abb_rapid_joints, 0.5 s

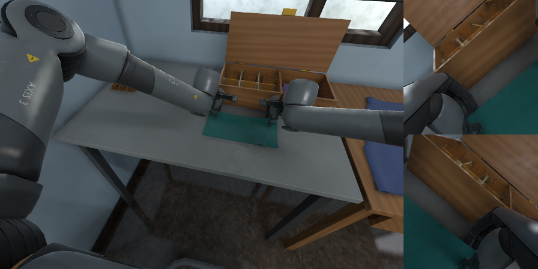R joints 83 59 -99 101 50 -48 80, 670 -144 27, 1 1 -100, 100 2 1, 23, tips 16 27 123, 25 67 125, 6 66 125, -13 40 67. L joints 102 44 -121 94 57 -37 92, 681 70 24, 1 1 -100, -100 9 -1, 22, tips 17 -28 123, 25 -66 125, 6 -66 125, -13 -41 67. Torso joints 535. Base. Head 12 49. Camera 127 16 508, 65 13 -75, 20 -98 0
T_ROB_R: MoveAbsJ [83.5,59.2,-99.1,100.5,50.1,-47.8,80.3], vmax, fine, tool0;
T_ROB_R: g_MoveTo 23.1;
T_ROB_R: Set_thumb [16.3,26.8,123.4];
T_ROB_R: Set_index [25.3,66.6,124.6];
T_ROB_R: Set_middle [5.6,66.2,124.6];
T_ROB_R: Set_ring [-13.1,40.4,66.5];
T_ROB_L: MoveAbsJ [101.7,44.3,-120.5,94.3,56.6,-37.0,91.6], vmax, fine, tool0;
T_ROB_L: g_MoveTo 22.3;
T_ROB_L: Set_thumb [16.9,-27.5,123.4];
T_ROB_L: Set_index [25.3,-66.2,124.8];
T_ROB_L: Set_middle [5.6,-66.4,124.6];
T_ROB_L: Set_ring [-13.1,-40.6,67.1];
Set_torso [535.4];
Set_base [0.0,0.0,0.0];
Set_head [11.6,48.7];

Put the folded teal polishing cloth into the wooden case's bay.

T_ROB_R: MoveAbsJ [85.8,61.2,-98.0,102.6,53.9,-48.2,75.9], vmax, fine, tool0;
T_ROB_R: g_MoveTo 25.2;
T_ROB_R: Set_thumb [16.8,25.2,123.4];
T_ROB_R: Set_index [25.3,68.7,124.6];
T_ROB_R: Set_middle [5.6,68.3,124.7];
T_ROB_R: Set_ring [-13.3,40.3,66.6];
T_ROB_L: MoveAbsJ [105.7,48.4,-121.3,98.3,60.2,-36.1,87.3], vmax, fine, tool0;
T_ROB_L: g_MoveTo 24.3;
T_ROB_L: Set_thumb [16.8,-25.7,123.4];
T_ROB_L: Set_index [25.3,-67.8,124.8];
T_ROB_L: Set_middle [5.6,-68.0,124.7];
T_ROB_L: Set_ring [-13.2,-40.6,67.2];
Set_torso [537.2];
Set_head [11.6,48.6];
